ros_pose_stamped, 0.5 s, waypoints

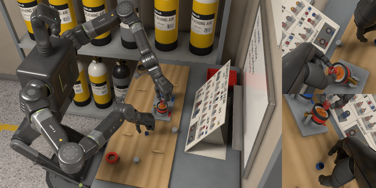R 492 -79 881, 0 0 -100, 81 59 0, 35, tips 15 12 125, 15 81 126, 6 43 74, -10 40 66, -21 39 59. L 547 68 939, 0 0 -100, -81 59 0, 8, tips 15 -30 124, 15 -62 126, 6 -44 72, -10 -41 64, -22 -39 58. Base. Camera 735 -979 2049, -19 68 -70, 97 23 -5
right_pose: {position: {x: 0.4925, y: -0.0794, z: 0.8814}, orientation: {x: 0.454, y: 0.891, z: 0.001, w: 0.001}}
right_gripper: {position: 0.0352}
right_thumb: {thumb_x: 0.0146, thumb_y: 0.0121, thumb_z: 0.1247}
right_index: {index_x: 0.0149, index_y: 0.0812, index_z: 0.1255}
right_middle: {middle_x: 0.0065, middle_y: 0.0434, middle_z: 0.0740}
right_ring: {ring_x: -0.0098, ring_y: 0.0401, ring_z: 0.0656}
right_little: {little_x: -0.0213, little_y: 0.0394, little_z: 0.0592}
left_pose: {position: {x: 0.5467, y: 0.0682, z: 0.9392}, orientation: {x: 0.453, y: -0.891, z: 0.001, w: 0.001}}
left_gripper: {position: 0.0076}
left_thumb: {thumb_x: 0.0153, thumb_y: -0.0304, thumb_z: 0.1242}
left_index: {index_x: 0.0153, index_y: -0.0623, index_z: 0.1255}
left_middle: {middle_x: 0.0064, middle_y: -0.0436, middle_z: 0.0716}
left_ring: {ring_x: -0.0101, ring_y: -0.0408, ring_z: 0.0638}
left_little: {little_x: -0.0217, little_y: -0.0390, little_z: 0.0578}
base: {forward: 0.0000, left: 0.0000, turn_left: 0.000}

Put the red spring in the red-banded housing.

right_pose: {position: {x: 0.4928, y: -0.0792, z: 0.8565}, orientation: {x: 0.454, y: 0.891, z: 0.000, w: 0.001}}
right_gripper: {position: 0.0247}
right_thumb: {thumb_x: 0.0146, thumb_y: 0.0192, thumb_z: 0.1248}
right_index: {index_x: 0.0149, index_y: 0.0730, index_z: 0.1256}
right_middle: {middle_x: 0.0064, middle_y: 0.0438, middle_z: 0.0733}
right_ring: {ring_x: -0.0098, ring_y: 0.0401, ring_z: 0.0666}
right_little: {little_x: -0.0213, little_y: 0.0395, little_z: 0.0600}
left_pose: {position: {x: 0.5484, y: 0.0677, z: 0.9255}, orientation: {x: 0.448, y: -0.894, z: -0.001, w: -0.001}}
left_gripper: {position: 0.0056}
left_thumb: {thumb_x: 0.0153, thumb_y: -0.0313, thumb_z: 0.1237}
left_index: {index_x: 0.0154, index_y: -0.0603, index_z: 0.1251}
left_middle: {middle_x: 0.0063, middle_y: -0.0435, middle_z: 0.0715}
left_ring: {ring_x: -0.0101, ring_y: -0.0410, ring_z: 0.0638}
left_little: {little_x: -0.0215, little_y: -0.0390, little_z: 0.0577}
base: {forward: -0.0001, left: 0.0000, turn_left: 0.000}
